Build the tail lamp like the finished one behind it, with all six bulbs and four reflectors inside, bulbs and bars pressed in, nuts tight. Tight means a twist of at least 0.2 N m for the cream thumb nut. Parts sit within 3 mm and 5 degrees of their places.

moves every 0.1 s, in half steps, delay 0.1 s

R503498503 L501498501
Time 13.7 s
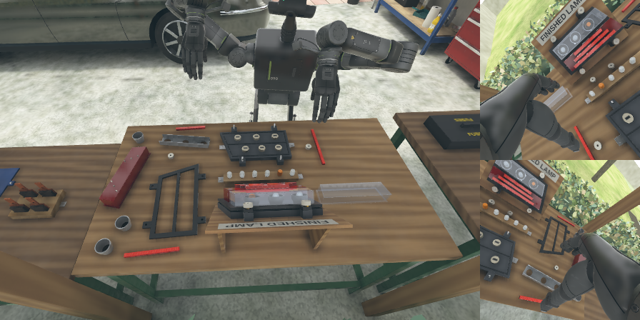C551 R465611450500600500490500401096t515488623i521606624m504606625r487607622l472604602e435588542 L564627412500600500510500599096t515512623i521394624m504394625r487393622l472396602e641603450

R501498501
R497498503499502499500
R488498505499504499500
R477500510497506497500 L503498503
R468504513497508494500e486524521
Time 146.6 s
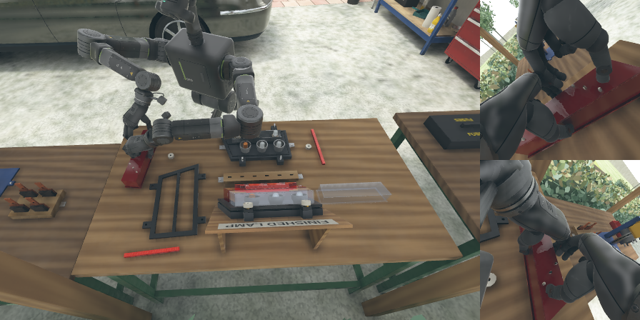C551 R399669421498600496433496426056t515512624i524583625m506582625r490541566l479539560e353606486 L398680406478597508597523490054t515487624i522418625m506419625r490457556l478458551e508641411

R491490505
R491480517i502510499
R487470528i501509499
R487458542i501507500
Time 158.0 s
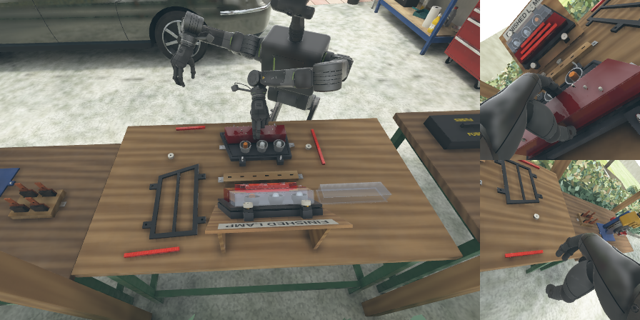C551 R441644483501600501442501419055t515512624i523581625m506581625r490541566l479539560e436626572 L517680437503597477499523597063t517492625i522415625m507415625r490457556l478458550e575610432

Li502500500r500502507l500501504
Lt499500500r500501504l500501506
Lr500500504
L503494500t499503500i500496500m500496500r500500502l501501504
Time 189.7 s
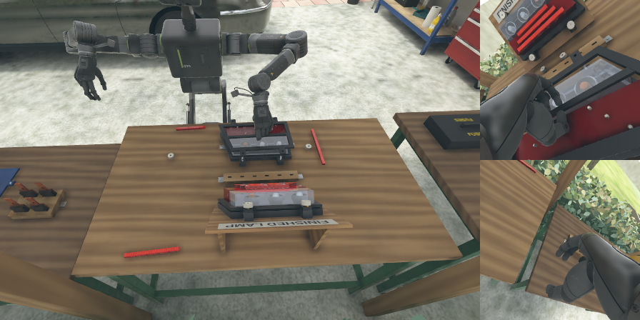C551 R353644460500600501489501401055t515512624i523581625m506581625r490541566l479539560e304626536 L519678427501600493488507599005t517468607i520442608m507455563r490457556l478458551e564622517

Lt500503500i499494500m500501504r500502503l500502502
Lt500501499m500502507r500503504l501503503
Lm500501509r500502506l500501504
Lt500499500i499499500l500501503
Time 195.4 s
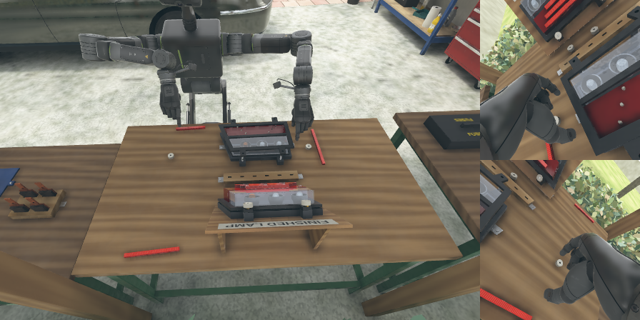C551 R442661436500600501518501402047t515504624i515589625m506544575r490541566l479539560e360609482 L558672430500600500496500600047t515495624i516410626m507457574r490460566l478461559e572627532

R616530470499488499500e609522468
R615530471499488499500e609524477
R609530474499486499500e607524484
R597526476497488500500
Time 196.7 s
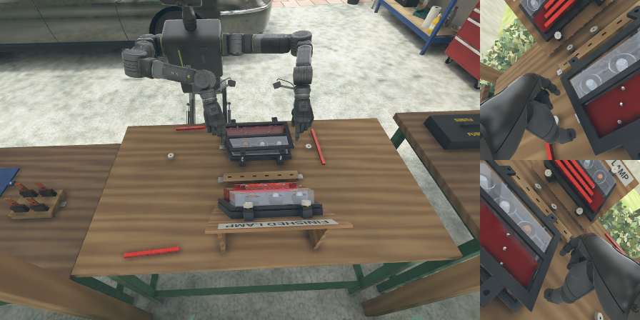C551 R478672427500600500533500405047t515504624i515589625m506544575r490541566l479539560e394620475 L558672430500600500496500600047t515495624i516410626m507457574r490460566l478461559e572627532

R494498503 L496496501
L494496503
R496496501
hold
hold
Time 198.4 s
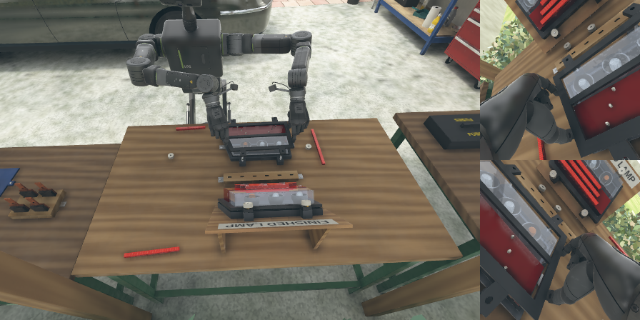C551 R481676425500600500535500406048t512503624i514588625m506544575r490541566l479539560e396628474 L555676431500600500493500600047t513495624i514410625m507457574r490460566l478461559e572627532

R503490506 L492488500t503501500
Rt504502500i502502500 Lt504501500
R503492506t505502501 L493490501
Rt505503501i503502500 Lt505500500
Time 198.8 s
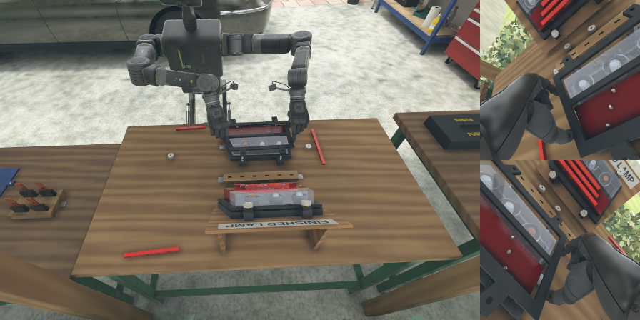C551 R481675425500600500535500406048t513503624i514588625m506544575r490541566l479539560e396628474 L555675431500600500493500600047t513496624i514411625m507457574r490460566l478461559e572627532

Rt506503501i503502500
Li503501499
L491496502500502500500t506501501i503501500
R505496514499502499500t506503500i502502500 L491498502500504500500i503500500
R505498520499506499500 L493500501499508501500t506500500
R505500517 L492500500t506500500
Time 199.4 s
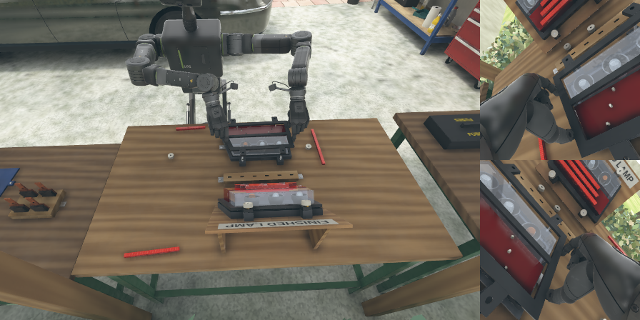C551 R481675427500600499533499406047t513504624i515589625m506544575r490541566l479539560e396627474 L555675431500600500495500600047t514496625i515411625m507457574r490460566l478461559e572627532

R505500509t507503500 L490500498
R504500504
R503500506 L487498501t506500500
R502498509 L487498504
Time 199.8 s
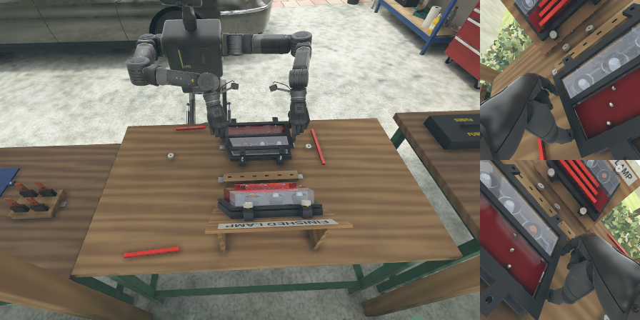C551 R481676427500600499532499405047t514504624i515589625m506544575r490541566l479539560e396628474 L555676431500600500496500600047t514496624i515411625m507457574r490460566l478461559e572627532

R504498510t508502501i502502501 L488498508t507500500i503500501
R509498510 L493498507
R511498509 L496496504
R511496503t505504500i501501500 L494496497
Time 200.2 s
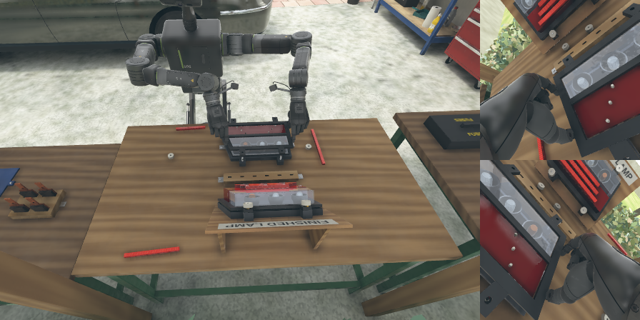C551 R481676428500600499532499405048t514504625i515589626m506544575r490541566l479539560e396628474 L555676432500600500496500600047t514496624i515410626m507457574r490460566l478461559e572628533

R508496500t503518500i501486500m500500498r500500498l500501498
R506498503t503534496i502468496m500500497r500500497l501500497 L487496498
R503498506t504545490i504458490m500500497 L486496502
R501498510t504526494i504473493m500500497r500500497l501501497 Lt507500500
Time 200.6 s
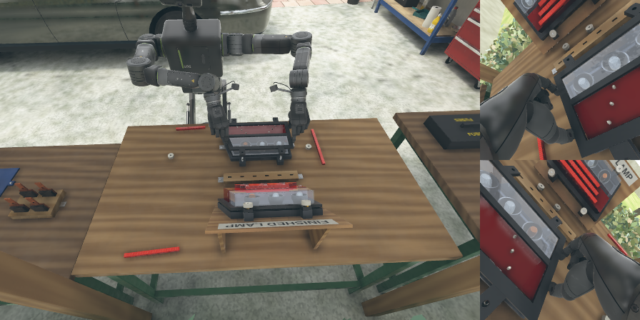C551 R481676427500600499532499405008t514531622i515565624m506544572r490541564l479539557e396628474 L555677431500600500496500600047t515496624i516411626m507457574r490460566l478461559e572628532

R504498510t502502500i502495499m500500497r500500497l501501497 L489496502i501500500
Rt500481505i499514504m500500497 L490496501
Rt500476505i499519504m500500497r500500497l500500498 Li501499499
Rt501479503i499518502m500500497l500500498
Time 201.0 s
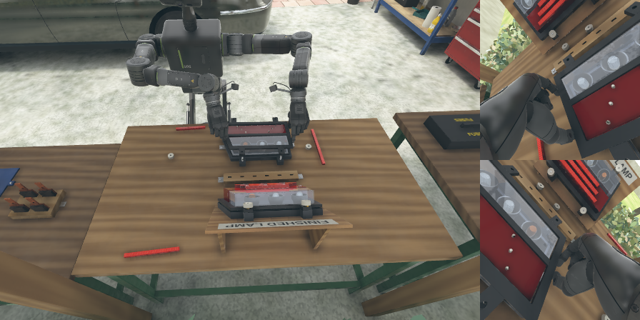C551 R481676427500600499532499405012t514528623i516566624m506544568r490541561l479540554e396628474 L555677431500600500496500600047t515496624i515411626m507457574r490460566l478461559e572628533

Rt502484501i500516501m500500497r500501497l500500498 Lt507499500
Rt502489501i500513501m500500497l500501499 Lt506499500i501499500
R504500507t502491501i500511501m500500499r500501499l500501500 L490498501
R504504507t503493500i501509500m500500502r500500501l500500502 L490502501
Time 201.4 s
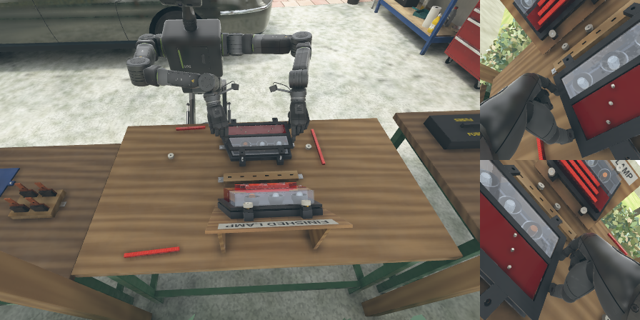C551 R481677428500600499532499405034t512513624i514579626m506544565r490541558l478541553e396628474 L555677431500600500496500600047t515496624i515411625m507457574r490460566l478461559e572628532

R502510509t503494500i501507500m500500504r500500503 L490508501
R504514507i501506500m500500504l501499503 L490512501t505499500
R504516507m500500503r500500503 L490514501
R504514504t503496500m500500502l501499502 L490514501t505499500
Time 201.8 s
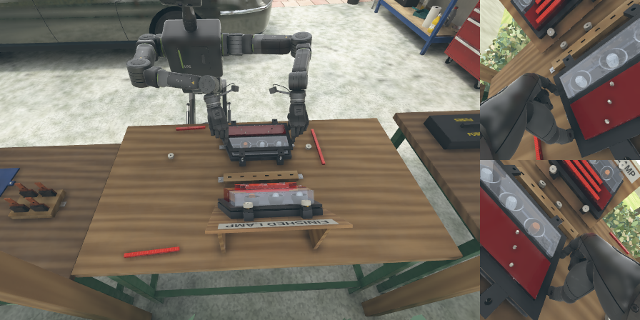C551 R481680428500600499532499405039t512509624i514583626m506544569r490541561l479540556e396630474 L555680431500600500496500600047t515495624i515411625m507457574r490460566l478461559e572629532

R504512504i502505500m500500502r500499502l500500502 L490512501i501499501
R504512504m500500502 L490512501t505499501e500496494
R504516507l500500501 L492514500t504500501
R504516507i501503500r500500501 L492514500500502500500i501500500
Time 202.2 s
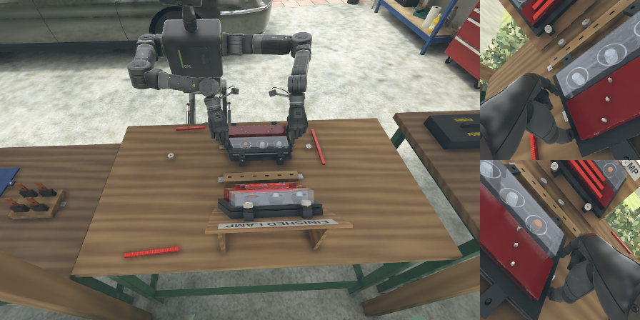C551 R481683428500600499532499405041t512508624i514585626m506544572r490540563l479540557e396632474 L555683431500600500496500600047t514496624i515410626m507457574r490460566l478461559e572629532

R504516507m500500501e507520499 L492514500t503497500
R504512507e507524499 L490510501t502486500i501512500m500500498r500500498l500500499
R503512506e507524499 L490508501t502475498i502524499m500500497r500500497l501500497
R503508506l500500501 L490506501t503472497i503528498m500500497
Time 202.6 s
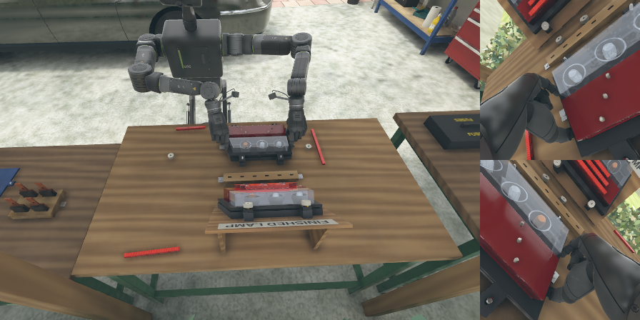C551 R481686428500600499532499405042t512508624i514586626m506544572r490540564l479539558e396635473 L555686431500600500496500600034t513486625i514418626m507457573r490460565l479461558e572630532

R503506506 L491504502t502488499i502514499m500500497r500500497
L491502502t502503501i501501500m500500497r500500497l501499498
Lt502512501i501494500m500500497l501499498
Lt502513501i501492500m500500497r500500497l500500498
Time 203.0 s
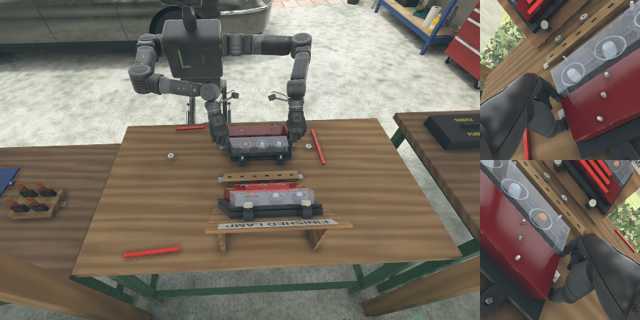C551 R481687428500600499532499405042t512507624i514586626m506544572r490540564l478539558e396636473 L555687431500600500496500600020t513477624i515427625m507457569r490460561l479460555e572630532

Lt502512501i501491501m500500497l500500498
L493498501t502510501i501490501r500499498
R498500504 L499496501500500500500t502508500i501491500m500499500l500499500
R491500502501498499500 L504496502t503507500i501492500m500500502r499499501l500500501
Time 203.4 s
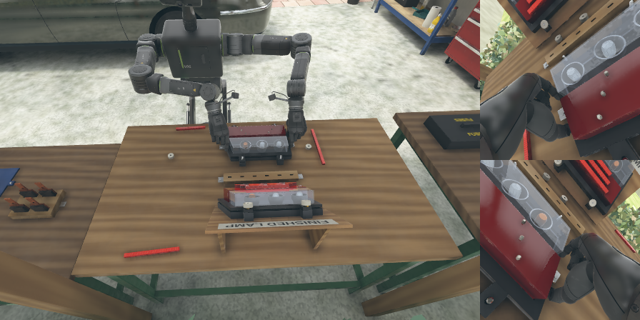C551 R481687428500600499532499405043t513507624i514586626m506544572r490540564l478539559e396636473 L555687431500600500496500600035t513488625i514419626m507456566r491459559l479460553e572630532

R484496501 L510494502m500500503r499500502l500500502
R479490500i501501500 L514490503i500497500m500500503r500500503l500501503
R477480502t500498500i500502500m500500502r500500502l501500501 L515478505t500502500m499500506
R481472503 L514470503t500503500i500497500r500500502
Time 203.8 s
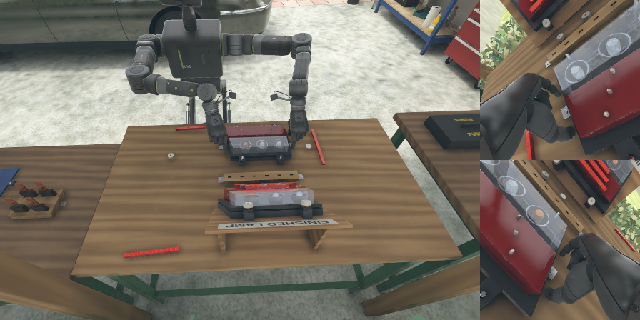C551 R478686428500600500533500405045t515506624i515588626m506544573r490540564l478539559e392636473 L557686431500600500496500600043t515493625i515413626m507456570r490459562l478461556e572630533

R487478501 L508476503r500500502l500500502
Lt500502500m500500501
R499498501 Lr500500502
Lr500500502l501500502
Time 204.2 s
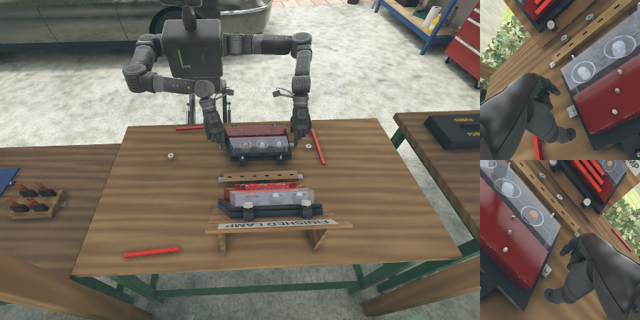C551 R477684428500600500533500405047t515505624i515589626m506544574r490540566l479539559e391635473 L559683432500600500496500600047t515495625i515411626m506457574r490459564l478461558e572630533

hold
R497496503 Lr500501501
R497492503 Lr500501501
hold
R499494501
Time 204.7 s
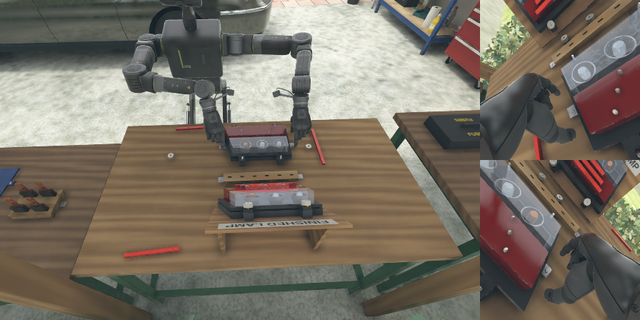C551 R477683428500600500533500405047t515505624i515589626m506544574r490540566l479539559e391634473 L559683432500600500496500600047t515495625i515411626m506457574r490460566l479461560e573630533

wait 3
Rt500498500i500503500
Rt500493501i500508500
Rt500487500i500513499
Rt500486499i500513498
